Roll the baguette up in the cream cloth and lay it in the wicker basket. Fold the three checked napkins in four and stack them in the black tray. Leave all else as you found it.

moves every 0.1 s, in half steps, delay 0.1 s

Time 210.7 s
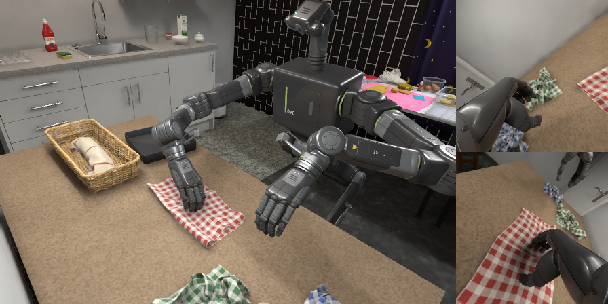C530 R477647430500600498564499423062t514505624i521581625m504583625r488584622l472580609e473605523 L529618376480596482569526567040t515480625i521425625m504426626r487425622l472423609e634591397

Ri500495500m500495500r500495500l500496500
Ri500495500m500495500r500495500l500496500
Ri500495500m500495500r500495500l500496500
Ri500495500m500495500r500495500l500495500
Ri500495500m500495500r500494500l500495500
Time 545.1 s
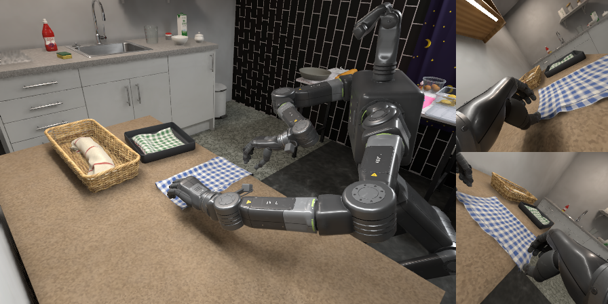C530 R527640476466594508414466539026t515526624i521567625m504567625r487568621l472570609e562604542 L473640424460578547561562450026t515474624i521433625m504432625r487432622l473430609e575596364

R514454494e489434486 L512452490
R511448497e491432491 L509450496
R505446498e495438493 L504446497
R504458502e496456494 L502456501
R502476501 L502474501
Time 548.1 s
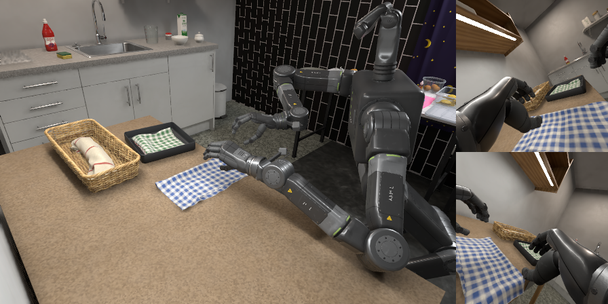C530 R515621492430569483429431512044t515518624i521576625m504576625r487577621l472579609e565589573 L496621448442565550561575474044t515483624i521424625m504424625r487423622l473421609e597635373

hold
hold
hold
hold
L502498501
R502496501 B501497504
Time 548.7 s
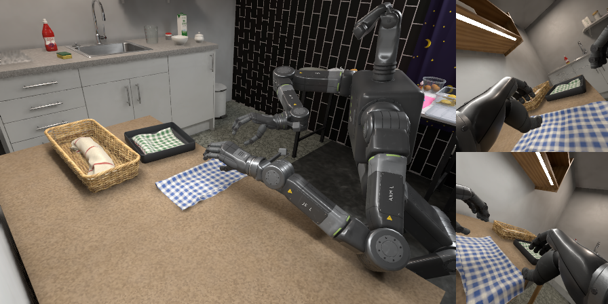C530 R516622491432571485427433513044t515518624i521576625m504576625r487577621l472579609e565590572 L496622448442565550561574474044t515483624i521424625m504424625r487423622l473421609e597635373

B502491511
B504482520
B507473530
L505494503499500502500
hold
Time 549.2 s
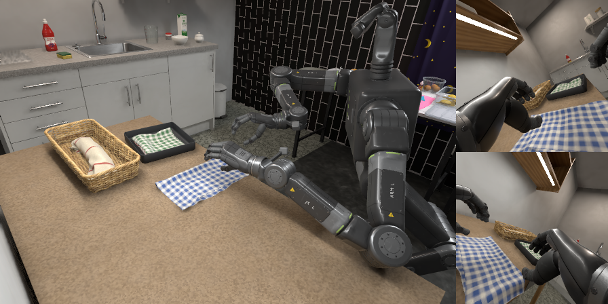C530 R516622492432571483427433512044t515518624i521576625m504576625r487577621l472579609e563590574 L497622449441565548562574475044t515483624i521424625m504424625r487423622l473421609e600635376

hold
L500498504
L502496505500500500500
hold
hold
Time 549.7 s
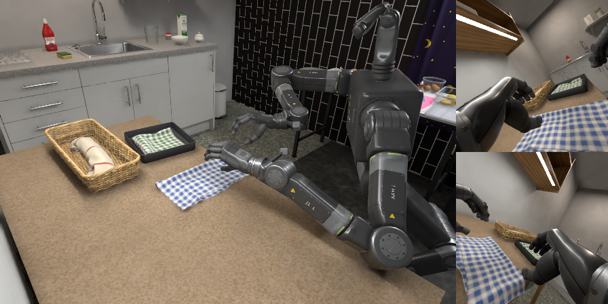C530 R516622491432571484427433512044t515518624i521576625m504576625r487577621l472579609e563590574 L496621448441565548561575475044t515483624i521424625m504424625r487423622l473421609e599634375

hold
hold
hold
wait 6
Le497478483
Le495452466
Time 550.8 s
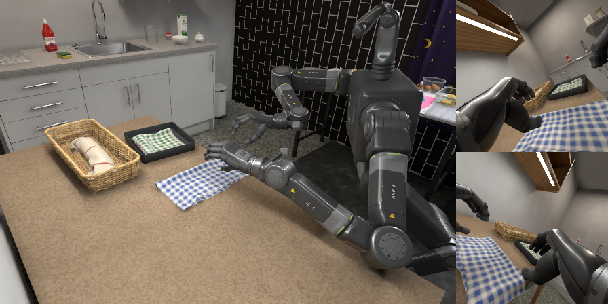C530 R516622491432571484427433512044t515518624i521576625m504576625r487577621l472579609e563590574 L496621447441565548562575475044t515483624i521424625m504424625r487423622l473421609e599634375

Le491438460
Le491438464
Le490444470
Le490448475
Le492454480
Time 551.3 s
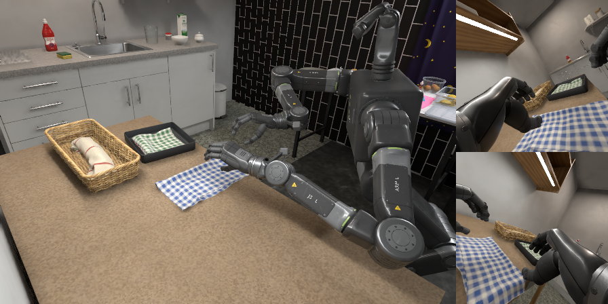C530 R516622491432571484427433512044t515518624i521576625m504576625r487577621l472579609e563590574 L496621447441565548561575475044t515483624i521424625m504424625r487423622l473421609e598622367

Le491456482
Le492458485
Le491460486
Le490458488
Le489460490
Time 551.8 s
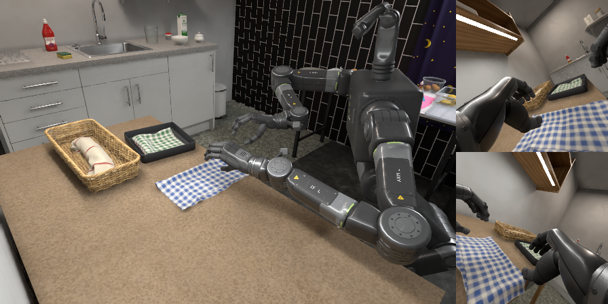C530 R516621491432571484427433512044t515518624i521576625m504576625r487577621l472579609e563590574 L496621447441565548561575475044t515483624i521424625m504424625r487423622l473421609e595611363

Le488460492
Le490462493
hold
hold
hold
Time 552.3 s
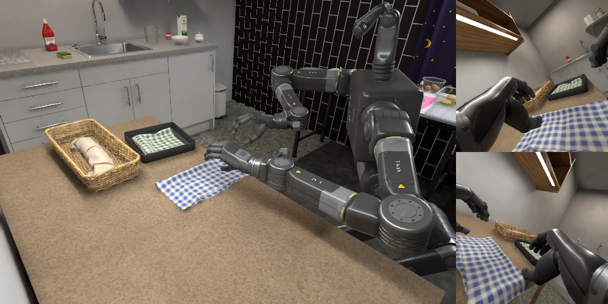C530 R516622491432571484427433512044t515518624i521576625m504576625r487577621l472579609e563590574 L496621447441565548561575475044t515483624i521424625m504424625r487423622l473421609e593602361

hold
B500498502
B502493507
B504485516
B506476526
B509467536
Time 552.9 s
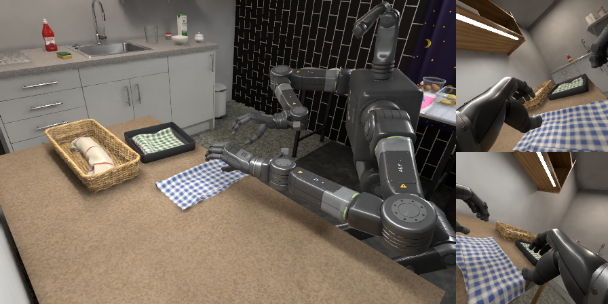C530 R516622490432572482427433510044t515518624i521576625m504576625r487577621l472579609e561590575 L497621447440565547562575476044t515483624i521424625m504424625r487423622l473421609e595602363

B511460544
B514453552
B516446559
B517441564
B519437569
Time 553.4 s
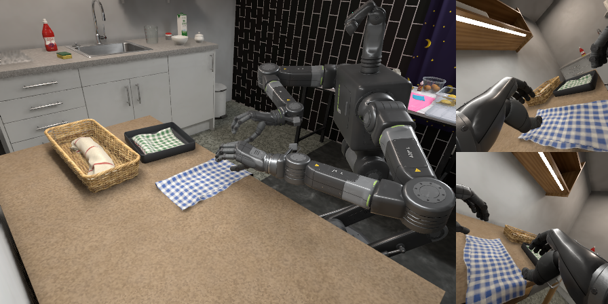C530 R516621493436571471426433498044t515518624i521576625m504576625r487577621l472579609e546590584 L505621447433565536565575487044t515483624i521424625m504424625r487423622l473421609e615602380

B520434573
B521432575
B522430578
B522430577
B521431576
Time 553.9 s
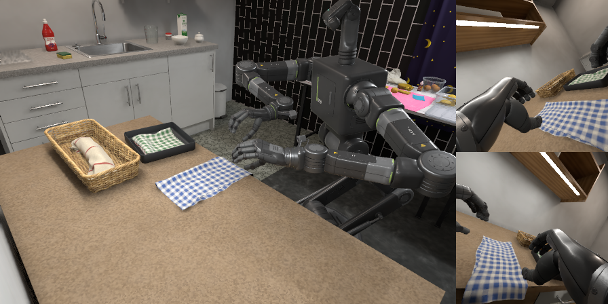C530 R515621496446571455429433478044t515518624i521576625m504576625r487577621l472579609e520590591 L516621449426565517566575505044t515483624i521424625m504424625r487423622l473421609e640602414

B521434573
B520437570
B518441565
B516446559
B514453552
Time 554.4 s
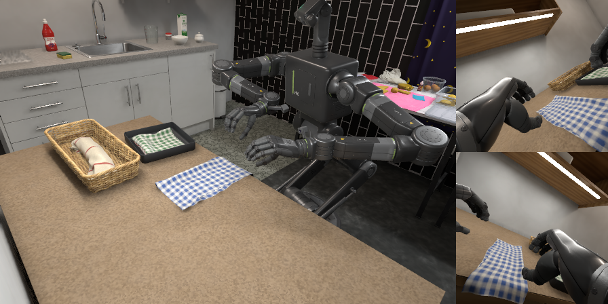C530 R512622498460571443437433460044t515518624i521576625m504576625r487577621l472579609e493590592 L526621453424565497563575522044t515483624i521424625m504424625r487423622l473421609e655602452

B511459545
B509467536
B507475527
B504484518
B501492509
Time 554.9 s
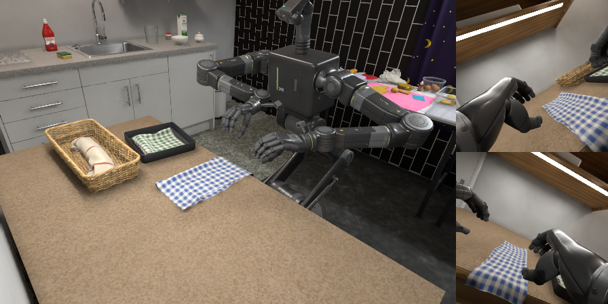C530 R510622500469571437444433451044t515518624i521576625m504576625r487577621l472579609e477590589 L531621457425565485559575531044t515483624i521424625m504424625r487423622l473421609e659602475

hold
hold
hold
hold
hold
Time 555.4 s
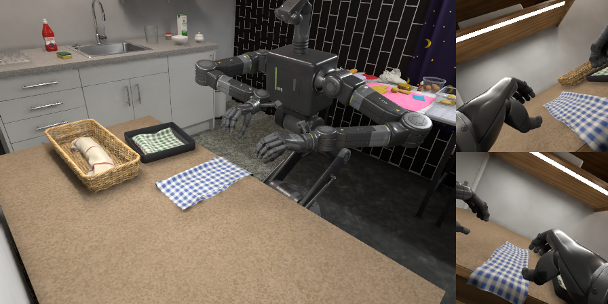C530 R511622499470571437445433450044t515518624i521576625m504576625r487577621l472579609e476590588 L532621457425565484558575532044t515483624i521424625m504424625r487423622l473421609e660602478

hold
hold
R502502505496500503500t500498500i500502500m500502500r500502500l500502500 L503500511499500502500t500502500i500499500m500498500r500498500l500498500
R503508508495498506500t500497500i500503500m500503500r500503500l500503500 L507504522497500505500t500503500i500497500m500497500r500497500l500497500
R503516513491496509500 L512510533495500509500
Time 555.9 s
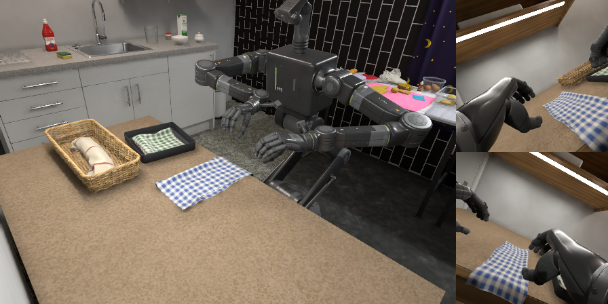C530 R511622500469571436445432451045t515517624i521577625m504577625r487577621l472579609e476590589 L532621458425565484558575532045t515483624i521423625m504423625r487423622l473421609e660603478

R502520514488496510500 L515514537495498511500
R503524515486496511500 L517518542494498512500
R503526515485496512500 L516520544493498514500
R502526514486496515500 L514522543491498513500
R500526513486496515500e502546514 L511522539491498513500
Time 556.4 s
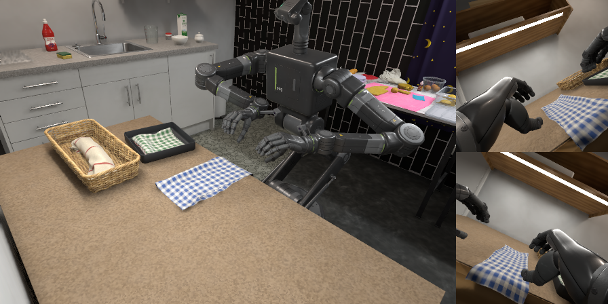C530 R511627502466561429453423456049t515515624i521579625m504579625r487580621l472582609e476595590 L535625466420557480550581529050t515486624i521421625m504421625r487421622l473418609e664619489

R498528513485496512500e502560523 L508524538493498514500
R498530513485494512500e501564528 L505526534493498514500
R498530513484494514500e503550520 L501528530493500514500
R497530510486494515500e505546521 L496528525493500514500
R495530509485496512500e507546522 L491530522492498516500
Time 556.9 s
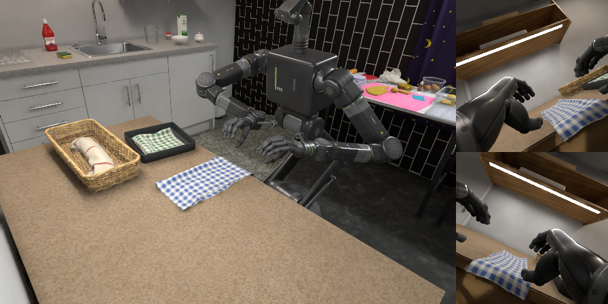C530 R511633505462548420464413465049t515515624i521579625m504579625r487580621l472582609e476607594 L537631475414545475540589524050t515486624i521421625m504421625r487421622l473418609e662642512

R494530508485496512500e508540520 L486532522492498516500
R494532508484496514500 L484536523492498516500
R492530507484494514500 L484538523491498518500
R493532505486494513500 L483540520491498518500
R491530504486494513500 L484540519491500518500e425520576
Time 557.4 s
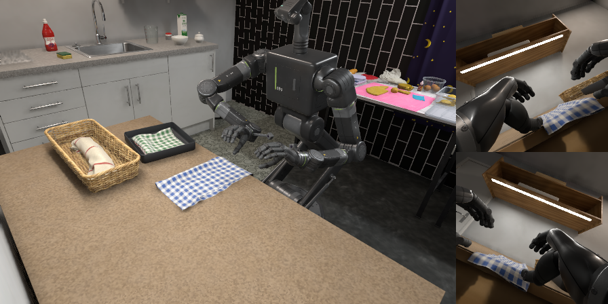C530 R510641506461532414476406476049t515515624i521579625m504579625r487580621l472582609e478616598 L534640480409531471527595517050t515486624i521421625m504421625r487421622l473418609e643660543

R492532503485496512500e512532506 L486540515491500518500e444510548
R492532503485496512500e516540513 L487538511492498516500e457508527
R493534501487496511500e517538511 L488534505493498514500e470506510
R490532497490496511500e518534509 L489530499495498511500e481504493
R488528489492498507500e518532509 L485526490e491504478
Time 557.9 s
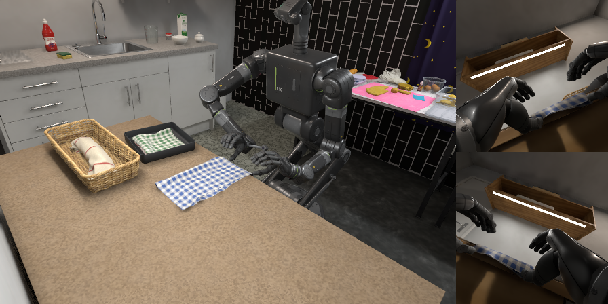C530 R508648506462517409487402487049t515515624i521579625m504579625r487580621l472582609e481624600 L530649483407516468513599510050t515486624i521421625m504421625r487421622l473418609e629664556

R485522486e513524505 L482522486e497504467
R484516487 L485514486e500504469
R488510492 L490508488e501502476
hold
hold
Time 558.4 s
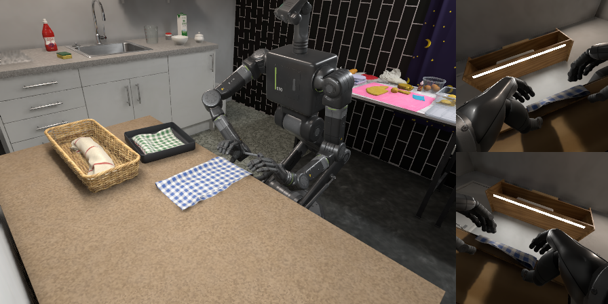C530 R504654504462513408491401490049t515515624i521579625m504579625r487580621l472582609e484629601 L527654480406513468510599509050t515486624i521421625m504421625r487421622l473418609e628664550

R500498500 L499498502
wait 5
L500498500
hold
hold
R498498499 L500498500
R495498497 L499500497498500499500
R492498494502500501500e502506505 L497500496e505500487
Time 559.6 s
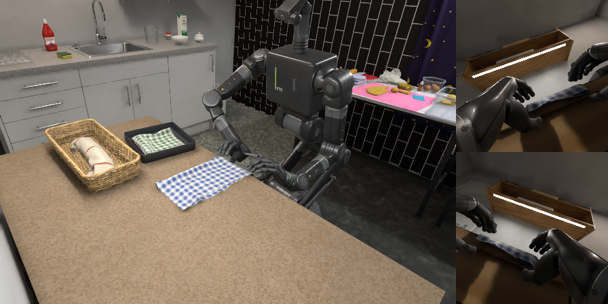C530 R504654503462513408490401490049t515515624i521579625m504579625r487580621l472582609e484629601 L526654479406513468511599509050t515486624i521421625m504421625r487421622l473418609e628664549

R490498493e501508507 L497498496
R490498493e501508507 L497496496
R492498494e503506504 L495496497
R492496494e504504502 L495496497e503500486
R492498494 L495496497e506498483
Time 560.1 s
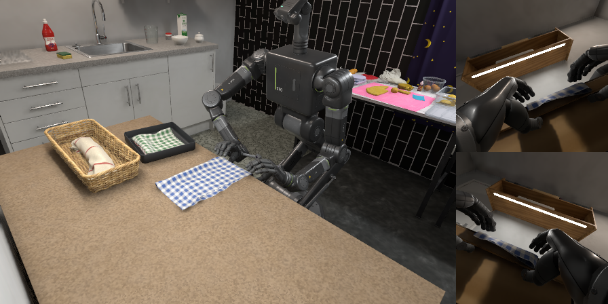C530 R502654501462513408491401489049t515515624i521579625m504579625r487580621l472582609e484630602 L526654478406513467511599509050t515486624i521421625m504421625r487421622l473418609e628665547

R490496493 L496496495e507500481
R496494495 L496494495e504500484
R500494500 L495494497e505500487
R504494505 L498492499
R505492507 L499492502
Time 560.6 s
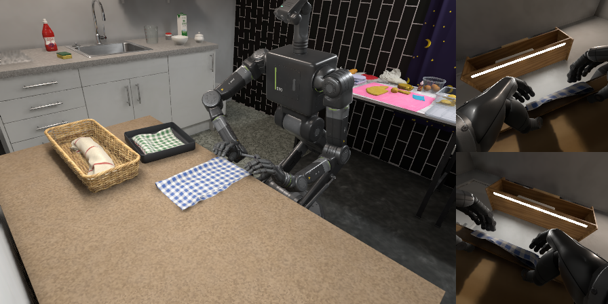C530 R500653500462513408491401489049t515515624i521579625m504579625r487580621l472582609e484630602 L524653477406513468511599509050t515486624i521421625m504421625r487421622l473418609e629664543

R507492508 L501492503
R505490507 L503492504
R505490507 L503490504
R504486505 L503488504
R503486504 L503486504
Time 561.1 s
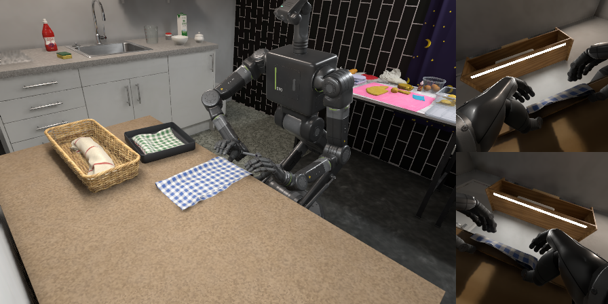C530 R502652501462513408491401489049t515515624i521579625m504579625r487580621l472582609e484629603 L524652477406513467511599509050t515486624i521421625m504421625r487421622l473418609e630664543

R503486504 L503486504
R501486503 L501486503
R502486501 L499486502
R502484501 L499486502
R502486501 L502486501
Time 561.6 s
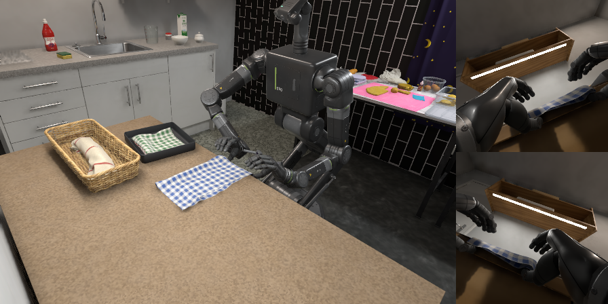C530 R502649501462513408491401489049t515515624i521579625m504579625r487580621l472582609e483628603 L525649477406513467511599509050t515486624i521421625m504421625r487421622l473418609e631664542

R499490502 L502490501
hold
hold
hold
Rt500506500i500495500m500495500r500495500l500494500 Lt500494500i500505500m500505500r500505500l500506500
R501500503 L501500503
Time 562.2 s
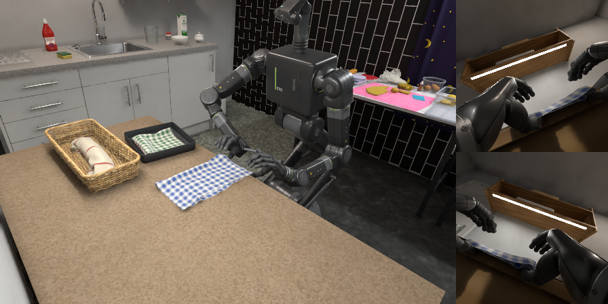C530 R502647501462513408491401489049t515515624i521579625m504579625r487579621l472581609e482628604 L525647477406513467511599509049t515485624i521421625m504421625r487421622l473419609e632664542

Ri500495500m500495500r500495500l500494500 Li500505500m500505500r500505500l500506500
R501502503t500503500i500495500m500495500r500495500l500494500 L501502503t500496500i500504500m500505500r500506500l500506500
R501502503t500503500i500495500m500495500r500495500l500494500 Lt500496500i500504500m500505500r500506500l500506500
R502502501498500499500t500503500i500495500m500495500r500495500l500494500 L501502503t500496500i500504500m500505500r500506500l500505500
R502502501t500503500i500495500m500495500r500495500l500495500 Lt500496500i500504500m500505500r500506500l500505500
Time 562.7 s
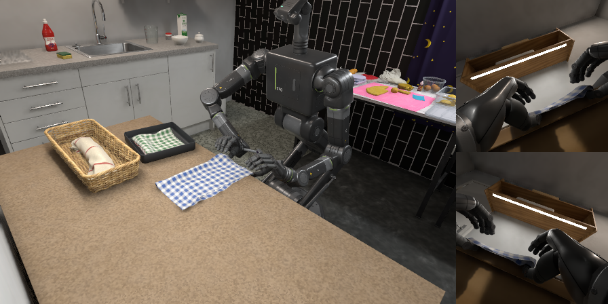C530 R502648502462513408491401489033t515522624i521570625m504570625r487571621l472571609e482628604 L525648477406513467511599509033t515478624i521429625m504430625r487431622l473430609e631664542

Rt500503500i500495500m500495500r500495500l500495500 L501502503t500496500i500504500m500505500r500506500l500505500
R501500503t500503500i500495500m500495500r500495500l500495500 L501500503t500496500i500504500m500505500r500506500l500505500
R503500504t500504500i500495500m500495500r500495500l500495500 L501500503t500495500i500504500m500505500r500506500l500505500
R503502504t500504500i500495500m500495500r500495500l500495500 L501500503t500495500i500504500m500505500r500506500l500504500
R501502503t500504500i500495500m500495500r500495500l500495500 L501502503t500495500i500504500m500505500r500506500l500504500
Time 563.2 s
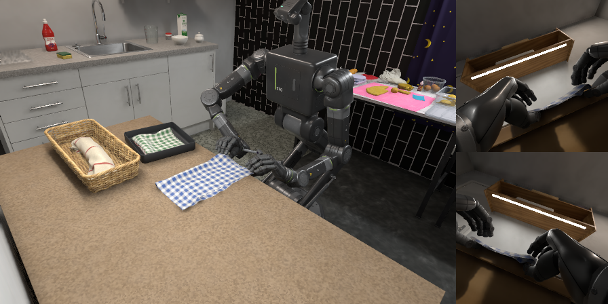C530 R503648502462513408490401490021t515527624i521562625m504562625r487563621l472562609e483629604 L525648478406513467511599509020t515471624i521435625m504438625r487440622l473437609e632664543

Rt500504500i500495500m500495500r500495500l500495500 L501502503t500495500i500504500m500505500r500506500l500504500
R501500503t500504500i500495500m500495500r500495500l500495500 L501500503t500495500i500505500m500505500r500506500l500504500
Rt500504500i500495500m500495500r500495500l500495500 Lt500495500i500505500m500505500r500506499l500504500
Rt500505500i500494500m500495500r500495500l500495500 Lt500495500i500505500m500506500r500506499l500504500
Rt500505500i500494500m500495500r500495500l500495500 Lt500495500i500505500m500506500l500505500
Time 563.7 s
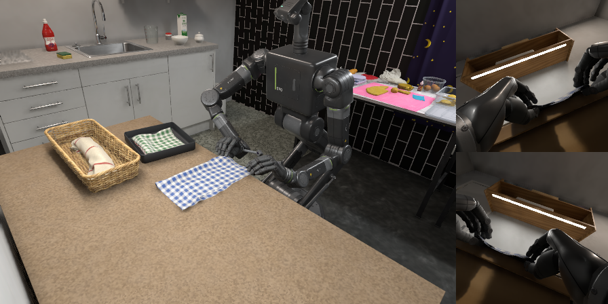C530 R503649502462513408490401490007t515533624i521555626m504554626r487555622l472554609e483629604 L525649478406513467511599509004t515464625i521442625m504446626r487450622l472444609e632664543

Rt500505500i500494499m500495500r500495500l500495500 Lt500495500i500505500m500506500l500505500
Rt500505500i500495498m500494499r500495500 Lt500495500i500505500m500505500l500505500
Rt499506500i500496499r500496500 Lt500493500i500506500
Rt500507499m500497499 Lt500492499i500507498m501504498
Rt501509497i500496498m500497498 Lt500491497i499505498m501505497
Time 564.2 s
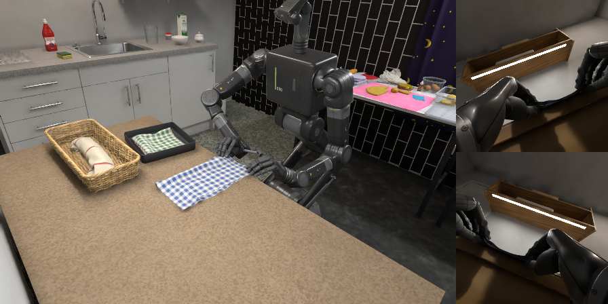C530 R503649502462513408490401490000t515536625i521550626m504549626r487547622l472549609e483629604 L525649478406513467511599509000t515461626i521447626m503450627r487453621l472450609e632664543

Rt501516494i499491496m501494497 Lt501481494i499510496m501507496
Rt502521492i499488495m501492496 Lt502474491i499512496m501508496
Lt502473491
Li498512495
R500500500
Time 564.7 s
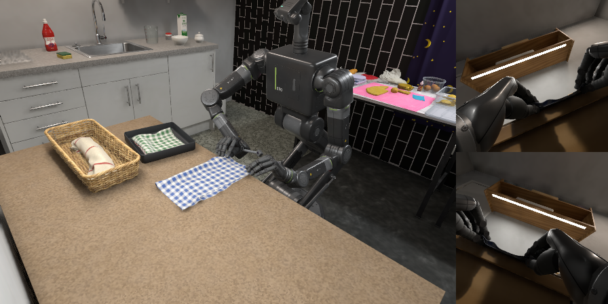C530 R503649502462513408491401490000t515538625i524549625m504549626r487547622l472549609e483629604 L525649478406513467511599509000t515460626i523448626m504449627r487453621l472451609e631664543

hold
Ri496490496
hold
hold
Ri499489496
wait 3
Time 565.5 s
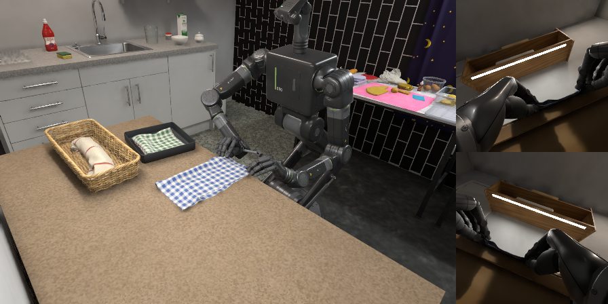C530 R503649502462513408491401490000t514538625i523548625m504549626r487547622l472549609e483629604 L525649478406513467511599509000t515460626i522448626m504449627r487453621l472451609e632664543

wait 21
R500492500501502498500 L499494502500502500500
R500486500502502496500 L499486502503502499500
R500476500505502494500e487482503 L500476500505502496500
R499468502508502493500 L500468500506502492500
R499462502509500491500 L498462499507502490500
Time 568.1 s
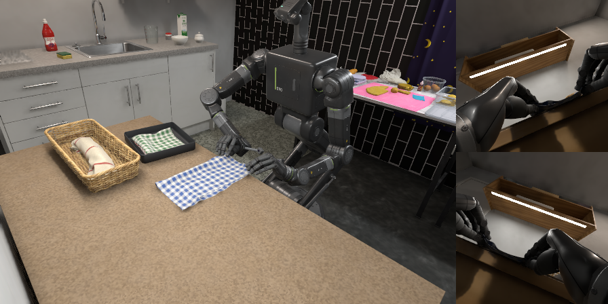C530 R503646502461516409488402488000t514538625i523548625m504549626r487547622l472549609e482628604 L525646478406516469513599510000t515460626i522448626m504449627r487453621l472451609e633664542

R498464499509500491500 L496462498510500489500
R495462497510500489500 L495464497510500489500
R491464495512500490500 L493466496508500488500
R491468495509500491500e483472503 L492468494508500488500
R492474494508500493500 L493472496507500490500
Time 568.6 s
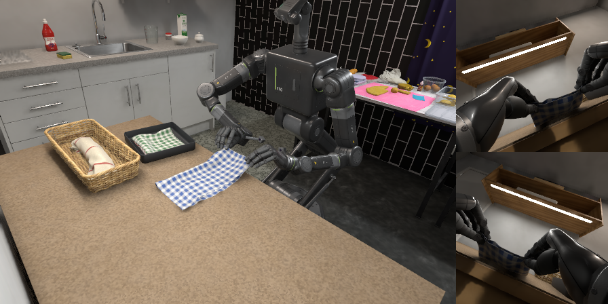C530 R502638501463528411480404479000t514538625i523548625m504549626r487547622l472549609e478622606 L524638477408527471522596518000t515460626i522448626m504449627r487453621l472451609e639661533

R495480497505500494500 L495480497505500494500
R494484499 L496486500502500496500
R497490501501500498500 L498490499
hold
L501496503500500500500
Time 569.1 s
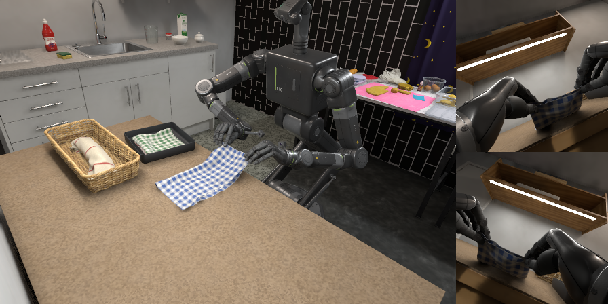C530 R500635500464532412476406475000t514538625i523548625m504549626r487547622l472549609e476619606 L523635476409532472526594521000t515460626i522448626m504449627r487453621l472451609e641659526

L501498503
hold
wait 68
R496486498504500497500 L495486497502500496500
R490474493507500495500 L488472492506500492500
R482456486510500489500 L482456486509500487500
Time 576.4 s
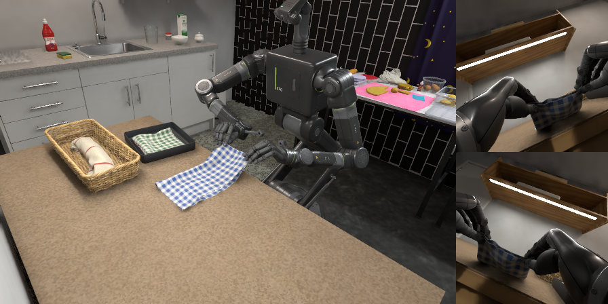C530 R500633500464534413475407474000t514538625i523548625m504549626r487547622l472549609e475618606 L522634476410533472528594522000t515460626i522448626m504449627r487453621l472451609e642659524

R477448484514500487500e482454500 L479448485513500484500
R473438482517500484500e479442498 L473438482514500482500
R472432481518500482500e479434498 L472432481515500480500
R472432479518500482500e481436497 L472432481515500479500
R470428480518500482500e484432496 L472430481515500479500
